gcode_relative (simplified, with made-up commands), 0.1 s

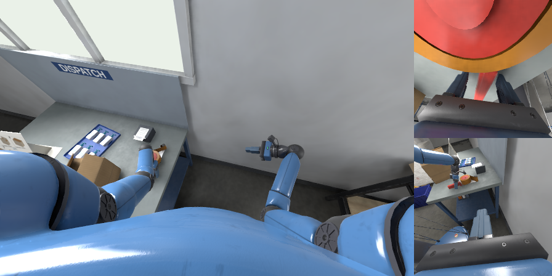R 484 -185 279, 22 85 -48, 97 -25 0, 0. L 353 419 18, -42 -2 -91, 4 -100 0, 62. Base. Camera 99 8 975, 53 6 -84, 11 -99 0

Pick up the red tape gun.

T1 G91 G1 X0.0 Y0.0 Z0.0 A0.0 B0.0 C0.0 S0.2
T2 G91 G1 X-0.2 Y0.0 Z0.4 A0.0 B0.0 C0.0 S21.6
